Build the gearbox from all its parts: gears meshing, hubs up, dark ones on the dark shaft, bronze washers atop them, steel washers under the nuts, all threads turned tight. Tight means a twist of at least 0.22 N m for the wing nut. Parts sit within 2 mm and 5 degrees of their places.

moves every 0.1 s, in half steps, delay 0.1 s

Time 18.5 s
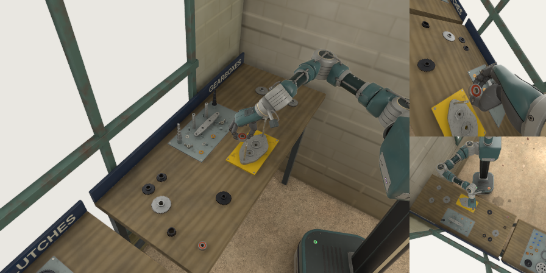C547 R540731464500600505400499508029t516525624i524569625m505569625r490543556l478542551e621688523

R568554580502532498500e574520543
R559576567500534498500e561524533
R547590555500532498500e545526521
R532598534502530498500
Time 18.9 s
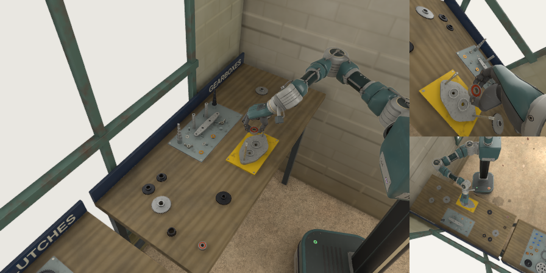C547 R554741481501600505405500530029t516525624i524569625m505569625r490543556l478542551e635692531

R519592520502526500500
R509570507502518500500
R504544501500510500500
R504518498500506500500
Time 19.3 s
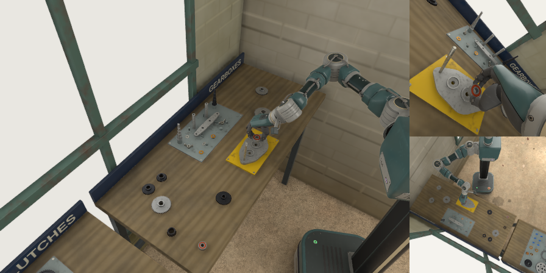C547 R558758486503600504411500546029t516525624i524569625m505568625r490543556l478542551e637699532

hold
hold
hold
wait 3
R502508498
